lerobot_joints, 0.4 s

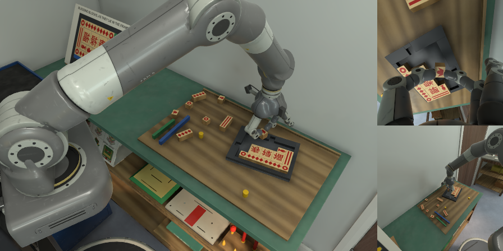R joints 10 58 19 80 -37 50 0, 717 35 76, 5 1 -100, 100 9 5, 16, tips 0 -21 158, 30 108 169, 0 18 160, -30 110 169. Torso joints 839. Camera 124 -485 805, 36 64 -68, 87 -49 0
{"j1.pos": 9.6, "j2.pos": 57.8, "j3.pos": 19.5, "j4.pos": 80.1, "j5.pos": -37.1, "j6.pos": 50.4, "j7.pos": -0.1, "grip.pos": 11, "thumb_x.pos": 0.0, "thumb_y.pos": -21.5, "thumb_z.pos": 157.6, "index_x.pos": 30.3, "index_y.pos": 108.4, "index_z.pos": 169.3, "middle_x.pos": 0.0, "middle_y.pos": 18.2, "middle_z.pos": 159.6, "ring_x.pos": -30.3, "ring_y.pos": 109.6, "ring_z.pos": 169.1, "t1.pos": 838.8}

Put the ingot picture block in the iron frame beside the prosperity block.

{"j1.pos": 17.0, "j2.pos": 60.0, "j3.pos": 24.6, "j4.pos": 78.1, "j5.pos": -41.9, "j6.pos": 52.8, "j7.pos": -28.6, "grip.pos": 1, "thumb_x.pos": 0.0, "thumb_y.pos": -19.5, "thumb_z.pos": 156.6, "index_x.pos": 30.3, "index_y.pos": 108.9, "index_z.pos": 168.6, "middle_x.pos": 0.0, "middle_y.pos": 15.2, "middle_z.pos": 158.5, "ring_x.pos": -30.3, "ring_y.pos": 115.4, "ring_z.pos": 164.4, "t1.pos": 838.8}
